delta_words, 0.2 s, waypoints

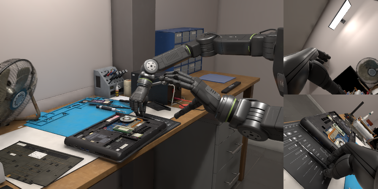R -2 434 1182, 1 100 -1, -48 0 -88, 8, tips 12 23 106, 20 45 106, 5 44 106, -8 34 55, -18 33 50. L 73 213 712, -87 34 35, 32 94 -12, 81, tips 13 10 103, 18 -89 104, 3 -90 105, -11 -90 102, -24 -88 86. Camera 450, 0 28 96, 100 0 0

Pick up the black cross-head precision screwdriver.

R down 3 near 1 tipaway 0 close 8t501510497i499497498m500498498r500500500l500500500 L left 1 tipaway 0t500500500
